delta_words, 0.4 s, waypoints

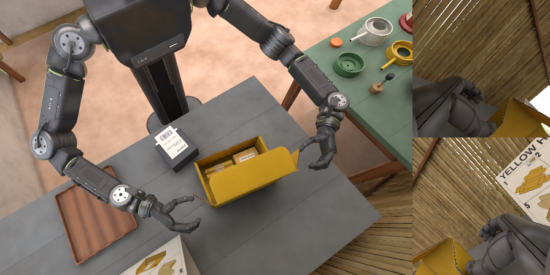R -69 603 36, 94 5 33, 33 0 -94, 45, tips 13 11 104, 17 69 106, 4 68 105, -10 70 102, -23 71 92. L 260 602 182, -89 5 -46, -46 0 89, 41, tips 13 -13 105, 17 -66 105, 3 -68 105, -10 -67 102, -23 -68 92. Base. Camera 800, -5 92 38, 100 6 0

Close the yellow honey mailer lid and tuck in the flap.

R right 3 near 5 cw 1 open 2t500498500i500501500m500501500r500500500l500500500 L right 1 up 1 near 13 cw 1 open 7t500505500i500497500m500499500r500497500l500496500
